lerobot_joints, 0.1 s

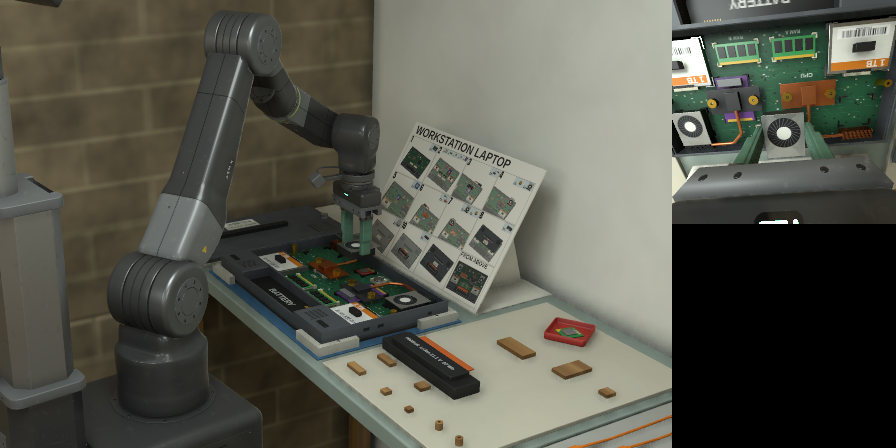R joints -24 43 75 0 62 32, 588 168 87, 0 -1 -100, 12 99 -1, 55. Torso joints 480. Base. Camera -621 -1328 827, 58 74 -34, 79 -61 1
{"j1.pos": -24.5, "j2.pos": 42.9, "j3.pos": 75.4, "j4.pos": -0.3, "j5.pos": 61.8, "j6.pos": 31.8, "grip.pos": 50, "t1.pos": 479.8, "forward.pos": 0.0, "left.pos": 0.0, "turn_left.pos": 0.0}

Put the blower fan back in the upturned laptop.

{"j1.pos": -28.9, "j2.pos": 45.5, "j3.pos": 70.4, "j4.pos": 0.0, "j5.pos": 64.0, "j6.pos": 36.0, "grip.pos": 41, "t1.pos": 479.8, "forward.pos": 0.1, "left.pos": 0.1, "turn_left.pos": 0.0}
